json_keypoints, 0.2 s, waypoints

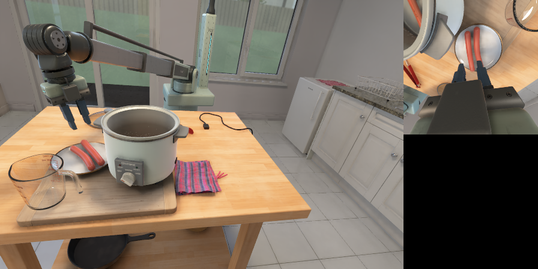R 924 -493 1045, -1 17 -98, 53 -83 -16, 29. Camera 1543 -333 1343, -83 29 -48, 27 96 11
{"arm": {"points": [925.7, -514.0, 1163.2, 910.9, -472.6, 1048.9, 937.1, -513.5, 1041.3]}}

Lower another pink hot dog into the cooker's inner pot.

{"arm": {"points": [930.3, -514.0, 1123.3, 912.2, -468.8, 1010.9, 938.1, -509.3, 1001.1]}}
